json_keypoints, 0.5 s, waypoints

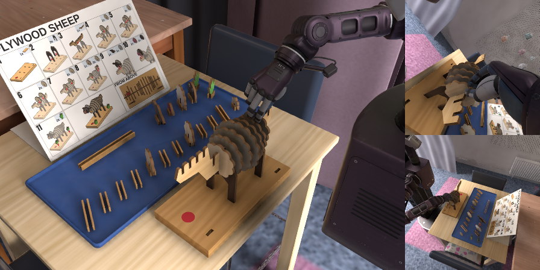R 356 -103 180, 22 23 -95, -9 97 22, 2, tips 14 33 104, 18 48 104, 3 48 102, -8 34 55, -18 33 50. Base. Camera -8 492 712, 50 -57 -65, -75 -66 0
{"arm": {"points": [330.2, -131.2, 293.6, 357.1, -113.8, 177.4, 355.1, -92.5, 182.2], "thumb": [13.5, 33.1, 104.1], "index": [17.6, 47.7, 104.1], "middle": [3.5, 47.5, 102.3], "ring": [-8.3, 33.8, 55.5], "little": [-18.1, 32.7, 50.0]}, "base": [0.0, 0.0, 0.000]}

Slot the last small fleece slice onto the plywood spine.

{"arm": {"points": [331.7, -145.1, 285.1, 357.6, -112.9, 172.0, 355.9, -94.1, 178.7], "thumb": [14.7, 41.6, 101.1], "index": [17.2, 42.6, 102.1], "middle": [3.5, 43.9, 100.7], "ring": [-8.3, 34.1, 55.7], "little": [-18.0, 32.9, 50.2]}, "base": [0.0, 0.1, 0.000]}
